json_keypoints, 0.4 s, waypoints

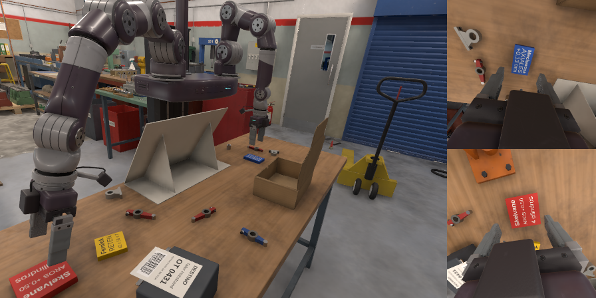R 264 -685 98, -1 -25 -97, -100 5 0, 94. L 261 188 103, 0 0 -100, -1 -100 0, 71. Base. Camera 740 -794 463, -52 77 -36, 81 58 7
{"right": {"points": [265.2, -655.0, 213.7, 320.4, -688.1, 97.5, 206.7, -682.4, 97.7]}, "left": {"points": [260.5, 187.9, 222.7, 260.3, 142.3, 102.7, 261.6, 233.3, 102.6]}, "base": [0.0, 0.0, 0.000]}

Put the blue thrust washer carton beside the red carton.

{"right": {"points": [286.8, -671.9, 145.1, 319.3, -703.5, 20.2, 207.6, -698.0, 41.7]}, "left": {"points": [259.6, 185.1, 137.0, 259.5, 139.5, 17.0, 260.8, 230.6, 17.0]}, "base": [-0.1, -0.1, 0.000]}
